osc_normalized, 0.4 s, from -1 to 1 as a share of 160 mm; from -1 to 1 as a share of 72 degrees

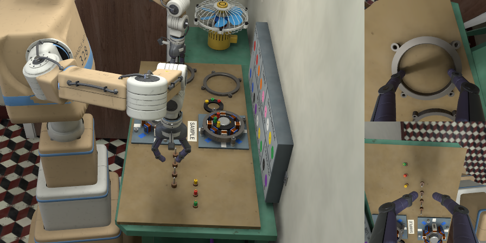R 342 -271 986, 0 0 -100, -99 14 0, 30, tips 0 -23 146, 0 23 146. L 433 356 854, -1 -1 -100, 52 85 -2, 93, tips 0 57 149, 0 -52 152. Base. Camera 220 -1295 2049, 11 74 -66, 99 -12 3

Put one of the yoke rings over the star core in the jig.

[-0.001, 0.003, 0.001, 0.000, 0.000, 0.000, 0.53, 0.000, 0.000, 0.000, 0.000, 0.000, 0.000, -0.111, -0.334, 0.241, -0.001, -0.005, -0.195, -1.00, 0.000, 0.027, -0.018, 0.000, -0.068, -0.058, 0.000, 0.000, 0.000]
